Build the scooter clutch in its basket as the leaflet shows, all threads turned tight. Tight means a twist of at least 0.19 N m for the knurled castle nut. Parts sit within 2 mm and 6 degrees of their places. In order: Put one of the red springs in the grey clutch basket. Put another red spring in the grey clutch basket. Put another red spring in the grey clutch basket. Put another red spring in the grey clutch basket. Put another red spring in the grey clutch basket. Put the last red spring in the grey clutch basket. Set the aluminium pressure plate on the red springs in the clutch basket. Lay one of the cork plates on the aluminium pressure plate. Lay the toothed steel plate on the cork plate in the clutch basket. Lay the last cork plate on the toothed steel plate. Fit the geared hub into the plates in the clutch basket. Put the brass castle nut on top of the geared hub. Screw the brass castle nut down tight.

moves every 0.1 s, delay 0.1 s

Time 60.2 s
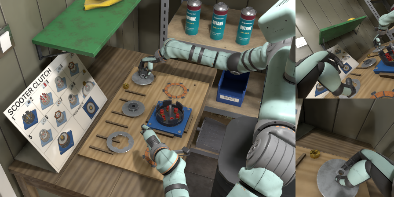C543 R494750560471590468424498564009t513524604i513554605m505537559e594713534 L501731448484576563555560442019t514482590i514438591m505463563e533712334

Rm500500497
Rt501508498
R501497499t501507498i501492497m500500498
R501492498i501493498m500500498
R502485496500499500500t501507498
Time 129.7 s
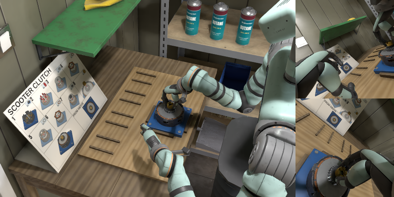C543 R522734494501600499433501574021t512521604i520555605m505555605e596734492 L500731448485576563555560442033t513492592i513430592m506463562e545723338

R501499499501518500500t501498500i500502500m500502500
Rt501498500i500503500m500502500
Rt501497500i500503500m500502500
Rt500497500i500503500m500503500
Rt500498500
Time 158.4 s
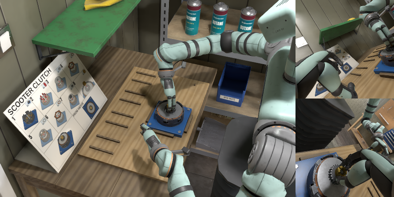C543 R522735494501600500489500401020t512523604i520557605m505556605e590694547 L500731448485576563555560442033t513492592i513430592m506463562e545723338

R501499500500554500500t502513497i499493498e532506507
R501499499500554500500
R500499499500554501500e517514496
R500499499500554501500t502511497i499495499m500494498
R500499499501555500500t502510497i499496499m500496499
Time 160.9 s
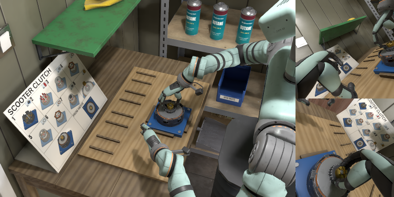C543 R522735494502600501401502485032t513517604i520561605m506561605e601705543 L501731448485576563555560442033t513492592i513430592m506463562e545723338

R499498501498446501500
R499497500498446500500e479488502
R500497500499446500500
R501498499499446500500
R500498498499445500500i500501500
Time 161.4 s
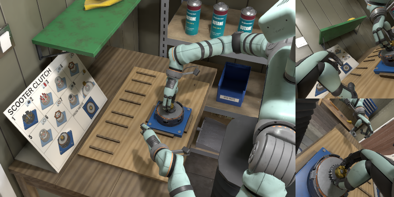C543 R522735494501600500462501407032t513517604i520561605m506562605e594696547 L500731448484576563555560442033t513492592i513430592m506463562e545723338

R500497499499451500500t500504500i500496500m500496500
R500497499499460500500
R501498499500473500500t500504500m500496500
Rt500503500i500496500m500496500
R502499500501498500500t500503500i500501500m500499500
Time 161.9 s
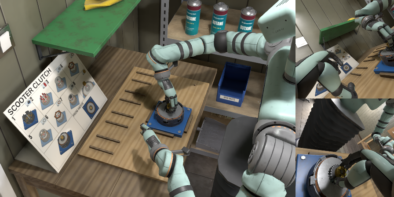C543 R522735494500600499543499410025t513520604i520558605m506558605e576691541 L500731448485576563555560442033t513492592i513430592m506463562e545723338

Ri500499500m500499500
R501499500500509499500t501508498i499497499m500497498
R500499500500523499500t501513496i499493498m499493497e516509505
R501499500500536500500t501513496
R502498500500547501500t501513496i499492498m500492498
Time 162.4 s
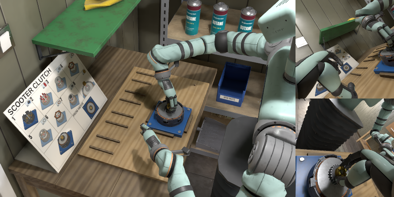C543 R522735494501600500528499404021t513523604i520557605m505557604e579692543 L500731448485576563555560442033t513492592i513430592m506463562e545723338

R501498500501553501500t501508498i499495499m500496499
R501499500501554500500t502509498i499494499m500495499e536506509
R501499500500554500500t502511497m500494498
R500499499500554500500t502513497i499492499m500493498e523509501
R500499499500553501500i499493498
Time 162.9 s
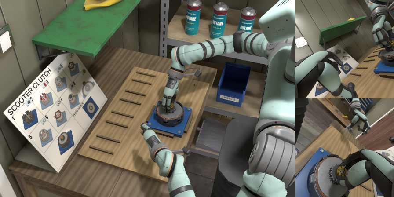C543 R522735494501600500436501423020t512524604i520557605m505556605e598696548 L501731448485576563555560442033t513492592i513430592m506463562e545723338

R501499499501553501500m500494498
R500499499501554500500t502513496m500495498e493528480
R500499499500555500500t502511497i499495499m500495499
R500499500501555500500t502511497i499496499m500496499
R500499500502555500500t502510497m500497499e475543446
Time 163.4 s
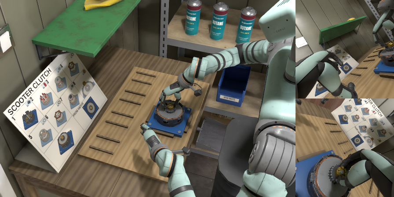C543 R522735494501600499401501515020t512523604i520556605m505555604e599708540 L501731448485576563555560442033t513492592i513430592m506463562e545723338

R500499499502549500500t501505499i500498500m500499500
R498498499502540500500t499500500i501500500m500501500e492546413
R500499499501526499500i500501500
R502500499501511498500t501501500i500503500m500502500
Rt501499500i500504500m500503500
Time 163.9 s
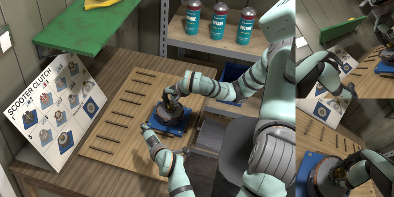C543 R522735494500600498443501582023t511520604i520555605m505556605e592730505 L500731448485576563555560442033t513492592i513430592m506463562e545723338

Rt501497500i500504500m500504500
Rt501497500i500502500
R501499500500498500500e500500503
R501498500500486501500i500501500m500501500e503493526
R501498500500472501500m500501500
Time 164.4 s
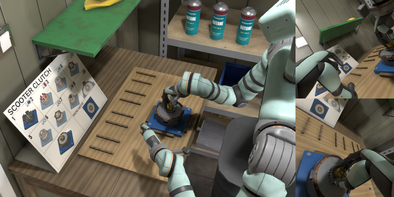C543 R522735494501600499444501583030t512518604i520560605m505560605e592730503 L500731448485576563555560442033t513492592i513430592m506463562e545723338

R501499500500459500500
R501499501499451499500i500501500m500501500e514452576
R502498501498447500500
R502498500498446500500
R501498500499446500500
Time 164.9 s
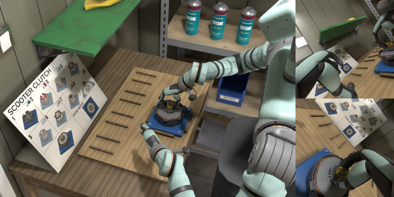C543 R522735494501600500402501520031t512517604i520561605m505561605e598711537 L500731448485576563555560442033t513492592i513430592m506463562e545723338

R500498500498447501500e507472522
R500498500498447501500
R500498500498447500500e487483507
R500498500498447500500m500501501
R500498499499447500500
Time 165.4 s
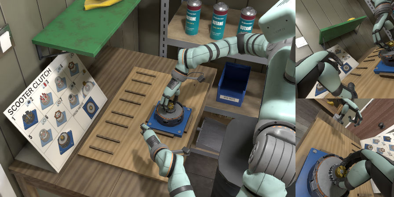C543 R522735494501600500431501427031t512517604i520561605m505561605e599697548 L500731448484576563555560442033t513492592i513430592m506463562e545723338

R500498499499447500500e463495490
R500498499499448500500t501503500i500499500m500498500
R501498499499455500500t501505500i500496501m500495500
R501498499500465500500m500495500
R501498499500480500500t500504500i500496500m500496500
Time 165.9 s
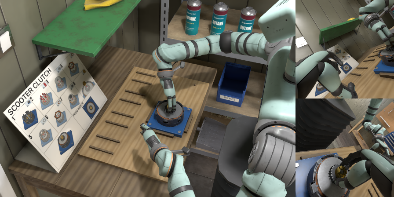C543 R522735494501600498520498402028t513519604i520560605m505560605e581693544 L500731448485576563555560442033t513492592i513430592m506463562e545723338

Rt500501499i500500499m500499499
Rt500506499i499498499m500497499
R501498500501502500500t501510497i499496499m500496498
R501498500501514500500m500495498
R501498500500528500500t501511497i499495499m500494498
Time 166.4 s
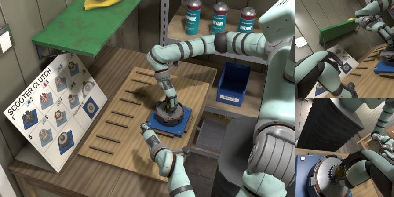C543 R522735494501600499536499407022t513523604i520558605m505557605e577691542 L501731448485576563555560442033t513492592i513430592m506463562e545723338

R501499500500539500500i499495499
R501499500501547500500m500494498e536509511
R501498500501551500500t501511497i499494499
R501499499500552500500t501513497m500493498
R501499499500551501500t501514496i499493498e526507504
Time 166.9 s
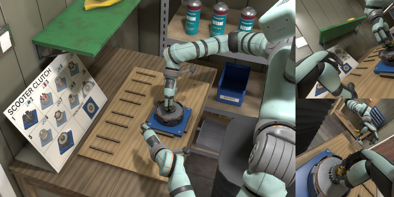C543 R522735494501600500462500408021t513523604i520557605m505556605e594695548 L501731448485576563555560442033t513492592i513430592m506463562e545723338

R501499499500551500500t502515496i499493498m499492498
R500499500500551500500t502514496m499493498e509517492
R500499500501552500500
R500499499501553500500t502512497i499495499m500495498
R500499500501553500500t502511497e482532470
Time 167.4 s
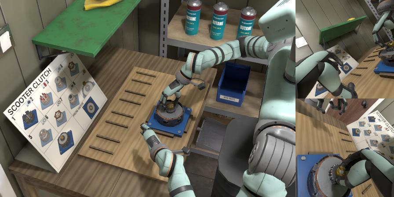C543 R522735494501600499401501490020t512523604i520556605m505555605e600705543 L501731448484576563555560442033t513492592i513430592m506463562e545723338

R500499500501552499500i499496499m500496498
R500499500502550499500t501508498i500497499m500497499
R499499500502543500500t500503500i500499500m500499500e483542438
R499499499502534500500t499500500i500501500m500501500
R500499499502519499500t501500500i500502500m500502500
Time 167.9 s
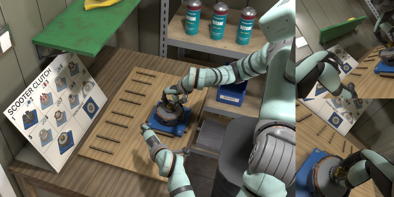C543 R522735494500600498426501567021t511521604i520555605m505555605e592721523 L500731448485576563555560442033t513492592i513430592m506463562e545723338

Rt502500499i500503500m500503500
R501500500501501499500t502499499i500503500m500503500
Rt502497499i500503500m500504500
Rt502497500
R501498499500497500500
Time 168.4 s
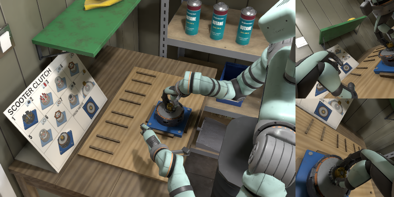C543 R522735494501600500439501579029t512518604i520559605m505559605e592728509 L500731448485576563555560442033t513492592i513430592m506463562e545723338

R501498499500487500500i500501500m500502500
R501499500500474500500e502467560
R501499502499462500500i500501500
R501498501498454500500
R501498500499450500500
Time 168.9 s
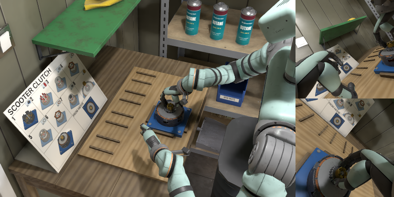C543 R522735494501600500411501545032t513516604i520561605m505561604e595711536 L500731448485576563555560442033t513492592i513430592m506463562e545723338

R501498500499450500500m501501501
R501498499498450501500
R501499500498450501500
R500499501499450500500e499477513
R500499500499450500500m500502501
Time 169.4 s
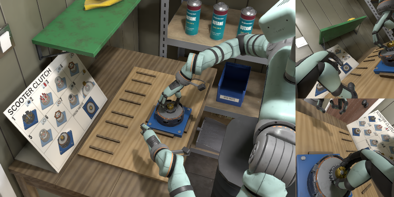C543 R522735494501600500408501462032t513516604i520561605m505561605e601697549 L501731448485576563555560442033t513492592i513430592m506463562e545723338

R500499499498450500500e482491501
R500498500499452500500t500502500i500498500m500499501
R500498499499458500500t500504501i500501501m500496501
R500498499499467500500
R501499499500482500500t500504500i500502500m500495500
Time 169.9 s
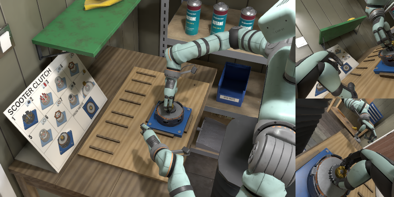C543 R522735494501600499472500404030t513518604i520561605m505559605e591691549 L500731448485576563555560442033t513492592i513430592m506463562e545723338

R501499499500494500500t500505500m500496500
Rt500502499i500498499m500499499
R501499500t500508498i500495499m500497498
Rm500496498
Rt500508499i499495500
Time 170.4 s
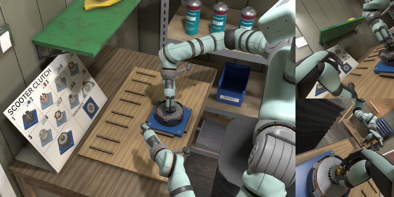C543 R522735494501600499489499401024t513522604i520561605m505556605e588691548 L501731448485576563555560442033t513492592i513430592m506463562e545723338

Rt500508499m500495499
R501498499500501500500t500509498i499497500m500494498
R501499499500510500500t500511497i500495499m500492498
R501499499500521500500t501512497
R501499500501530500500t501514496i500494499m499492497
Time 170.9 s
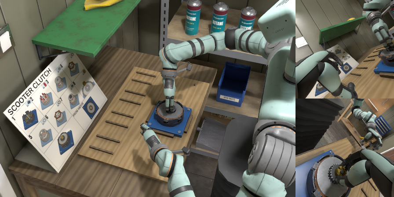C543 R522735494501600499478499402020t512523604i520557605m506555605e591691549 L500731448485576563555560442033t513492592i513430592m506463562e545723338

R501499500501536500500t502515496i499494499m499491497e521502505
R501499500500538500500t503516495m499490496
R501499499500539500500t503517495i498493498
R501499499501539500500t504518494m500490496e511509498
R501499499500539500500t506519494i499492498m500490496
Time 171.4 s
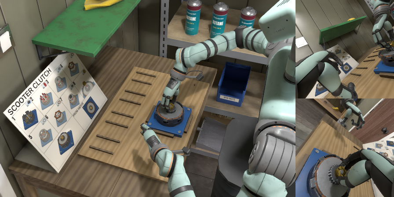C543 R522735494501600500421500439018t509524604i520556605m505554605e600693550 L501731448485576563555560442033t513492592i513430592m506463562e545723338

R501499499500539500500t508520493m500490496
R501498498501540500500t510520493
R501498497501540500500t511516495i498493498m500492497e489526482
R501498496501538500500t512515496
R501498496501533500500t513514496m500495498
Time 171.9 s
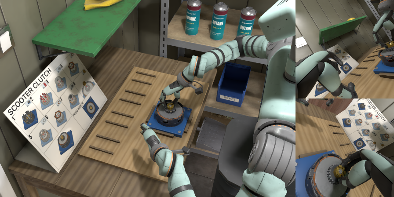C543 R522735495500600499400500509015t507526603i520556605m505551604e598704543 L501731448485576563555560442033t513492592i513430592m506463562e545723338

R500498496501526499500t513513496m499497499
R500498496501515499500t513512497i499494498
Rt509508498i499496499m500499500
Rt503503500i500499500m501501500
R499498495500500499500t500499500i500501500m501502500
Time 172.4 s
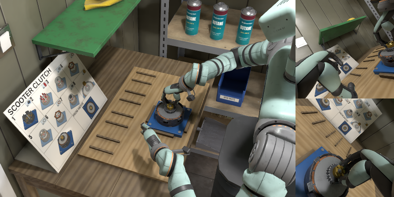C543 R523735495500600500408500540013t507526603i520555605m505549604e594709538 L501731448484576563555560442033t513492592i513430592m506463562e545723338

Rt501498500i500502500m500502500
Rt502498500i500503500m500503500
Rt503498500i500503500m500503500
Rt504495500i500506500m500508500
Rt506494500i500504500m500509500
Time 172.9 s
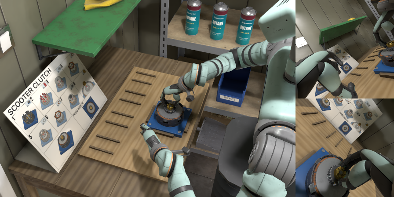C543 R522735494500600499409500540021t505522603i520558605m505553604e594709538 L500731448484576563555560442033t513492592i513430592m506463562e545723338

R500499499500493500500t508494501i500502500m500508501
R501499499500477500500t505497501m500503501
R501499499500463500500t503505501i500497501m500497501
R501499500500457500500t500506500i500494500
R501499500499463501500i500496500m500496500
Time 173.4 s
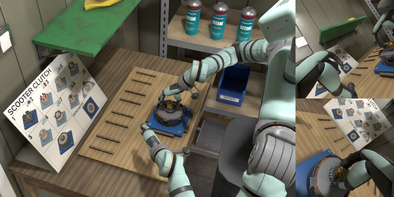C543 R522735493501600500400501502030t513518605i520561605m505560605e599700546 L500731448485576563555560442033t513492592i513430592m506463562e545723338

R500499500499480501500i500499500m500501500
Rt500507499i500497499m500498499
Rt500508498i500497499m500497499
R501499500t500510498i500496499m500496499
Rt500511497i500496499m500496499
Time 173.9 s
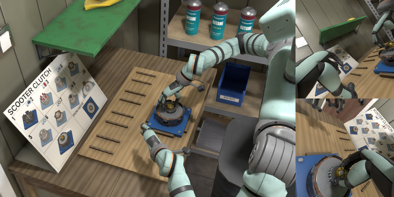C543 R522735493500600500403500476023t514521604i520556605m505556604e600697548 L501731448485576563555560442033t513492592i513430592m506463562e545723338

Rt500511497
Rt500512497i499495499m500496499
R500499500500503500500t500513497
R500499500500510500500t500514497i499494499m500495499
R500499499500519499500t500515496i499493499
R500499499500526499500t501517495i499493498m500494498
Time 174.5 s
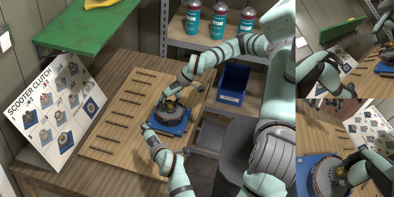C543 R522735494500600499401500487020t513522604i520555605m505555604e599699547 L501731448484576563555560442033t513492592i513430592m506463562e545723338

R500499500501530500500t503518495i499492498m499493498
R500499500501532500500t505519494m499492497
R500499500501531500500t506520494i498491498
R500499501501526500500t509521493i498491497m500491496
R500499501501519500500t509522492m500490496
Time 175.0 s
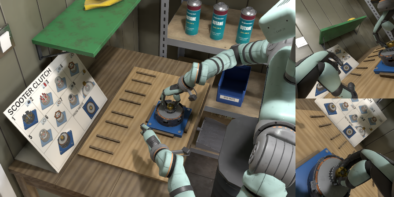C543 R522735493500600499407501536019t509523604i521554605m505555605e594708539 L500731448485576563555560442033t513492592i513430592m506463562e545723338

R500499500500510500500t511521493m500491497
Rt507513497i499495499m500496499
Rt501502500i500499500m500499500
Rt500499500i500501500m500501500
Rt500498500i500502500m500502500
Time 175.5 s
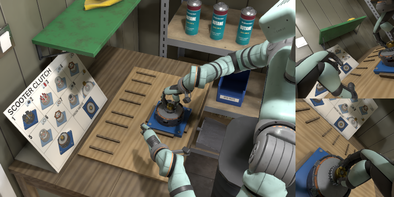C543 R522735494500600499414501551020t506522604i521554605m505555605e592711534 L501731448485576563555560442033t513492592i513430592m506463562e545723338

Rt501498500i500503500m500503500
Rt502498500i500503500m500504500
Rt503496500i500507500m500505500
R501499500t505496500i499507500
R501499500500493500500t506496500i499507500
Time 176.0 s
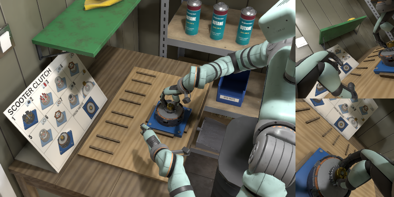C543 R522735493500600499414501552029t508518604i521559605m505560605e591712534 L500731448485576563555560442033t513492592i513430592m506463562e545723338

R501498500500482500500t504499501i499503501
R501499500500471500500i500500501m500502501
R501499500500462501500t500501500i500498500m500501501
R502499500499457501500t500501500
R501499501499456500500t500502500
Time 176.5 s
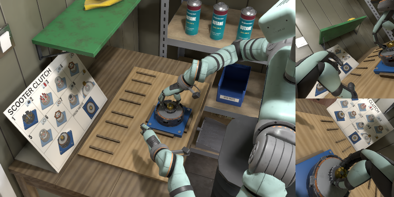C543 R522735493500600500400500505033t513516605i520562605m505561605e597703543 L501731448485576563555560442033t513492592i513430592m506463562e545723338

R500499501499461500500t500505500i500495500m500496500
R500499500499468500500t500505500i500496500
R501499499499479500500t500502500i500496500m500496500
R501499499499491500500t500499500i500501500m500496500
Rt500501499i500501500m500501500
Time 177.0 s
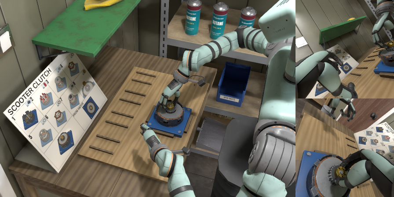C543 R522735494500600500414500449025t513520605i520558605m505557605e600691551 L500731448485576563555560442033t513492592i513430592m506463562e545723338

R501499500t501513497i500495499m500496499
Rt502525492i499488497m500491496
Rt503530488i498485495m499487494
Ri498487496
Rt502528488i498486496m499487495
R500498499501504500500m500488495
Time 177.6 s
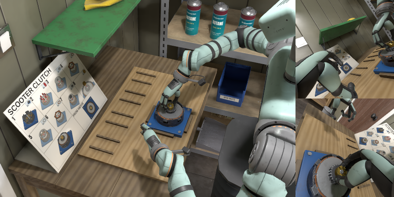C543 R522735494501600499414500449019t514524604i520556605m504554604e600691551 L501731448485576563555560442033t513492592i513430592m506463562e545723338

R500498499501513500500
R500499499500522500500t502522492i498489497m501491497
R499499499500528500500
R499499500500531500500t505520493i498491497m500492497
R500499500501532500500t507519494i498492498
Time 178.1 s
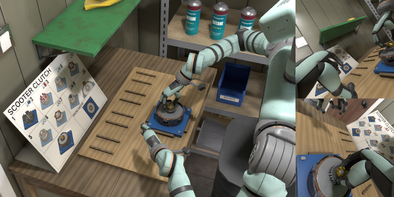C543 R522735493501600499403500476019t509524604i520555605m505555605e600695549 L501731448484576563555560442033t513492592i513430592m506463562e545723338

R500499500501529500500t509517495i499493498m499493497
R500499499501524500500t510516495
R500498498500516500500i499494498m500496498
R500499499500507500500t511515496m500496499
Rt506507499i499497499m500498499
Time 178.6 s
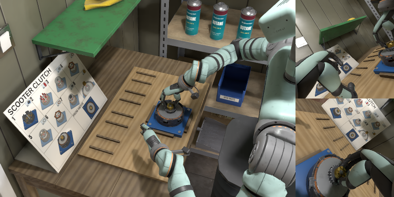C543 R522735494500600499403500523017t506524603i521555605m505553604e595703543 L501731448485576563555560442033t513492592i513430592m506463562e545723338

Rt501500500i500500501m499500500
R500498497500501500500t500499500i500501500m500501500
Rt500498500i500502500m500502500
Rt501498500i500502500m500503500
Rt501497500i500503500m500504500
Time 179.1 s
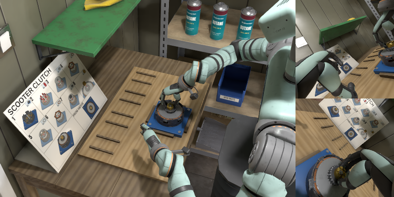C543 R522735494500600499403500524021t505522603i521556605m505554604e595703543 L500731448485576563555560442033t513492592i513430592m506463562e545723338

Rt505495500i500505500m500506500
Rt507495501m501505501
R501499500500497500500t506497501
R501499500500488500500t503499501
R501499500500477500500i499500500
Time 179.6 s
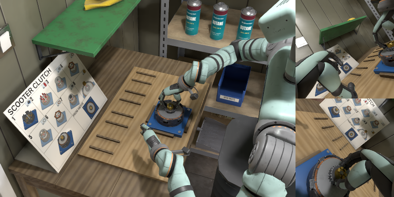C543 R522735494500600499403500523032t511516604i521561605m505560605e595703543 L500731448485576563555560442033t513492592i513430592m506463562e545723338

R501499500500466500500m500502500
R501499500500459500500t501501500m500502501
R500499500500457501500e505478513
R500499500499459501500t501504500i500498501m500498501
R500499500499465500500t500506500i500496501m500496501
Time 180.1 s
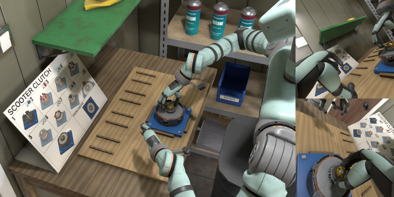C543 R522735494500600500409500460032t512517605i520561605m505561605e600692551 L501731448485576563555560442033t513492592i513430592m506463562e545723338

R500499499499473500500i500496500m500495500
R501499499500485500500t500501500i500501500m500495500
R501500500500495500500t500507499i500496499m500497499
R501500500t500509498i500495499m500497499
Rt500510498i500493499m500497499
